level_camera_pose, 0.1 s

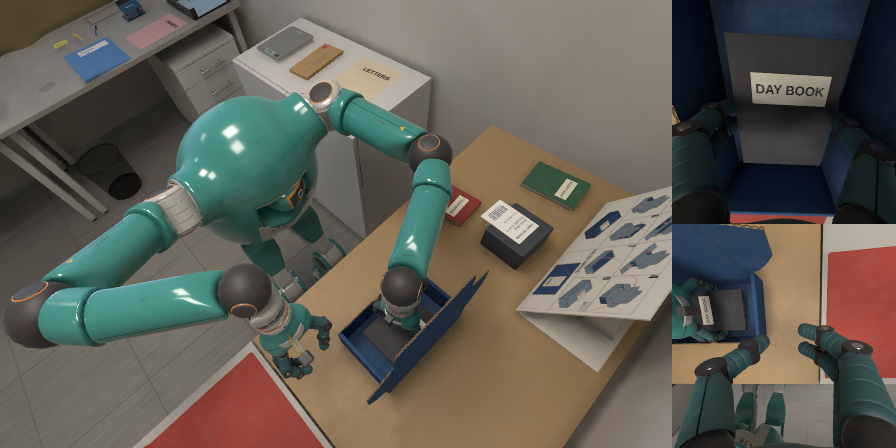R -137 661 155, 21 97 -15, -74 6 -67, 31, tips 0 -25 146, 12 23 147, -12 24 147. L 32 837 252, 0 100 0, 67 0 -74, 99, tips 0 60 146, 12 -57 147, -12 -57 147. Base. Camera 1678, -12 83 54, 99 14 0
R466665289521597485426506433031t500500500i500500500m500500500 L508709313500600500567500426099t500500500i500500500m500500500 B500500500

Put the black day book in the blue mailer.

R466665289522597485426506433031m500501500 L508714313500600500567500426085t500483501i500513501m500514501
